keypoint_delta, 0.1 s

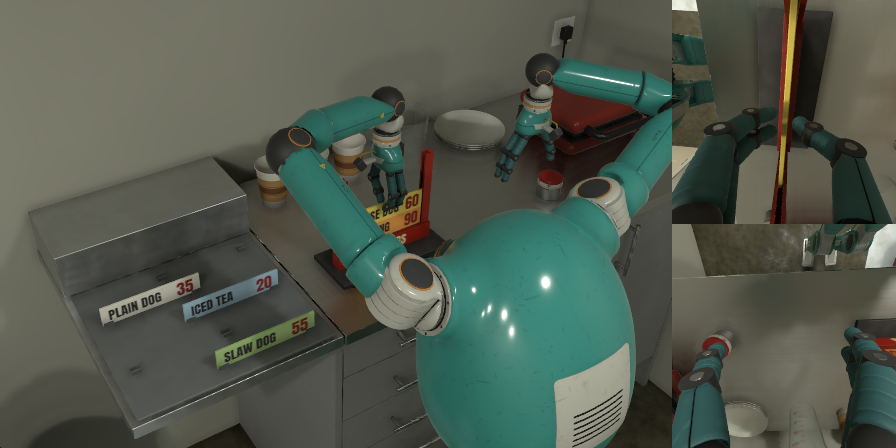R 438 1013 1585, 0 100 0, -85 0 -53, 126, tips 0 -75 146, 12 74 147, -12 74 147. L 112 1046 1486, 2 100 -5, -54 6 84, 16, tips 0 18 146, 12 -16 147, -12 -15 146. Base. Camera 1199, 0 60 80, 100 0 0

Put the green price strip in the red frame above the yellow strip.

R500500500 L501451498494499510498501502t500502500i500497500m500498500
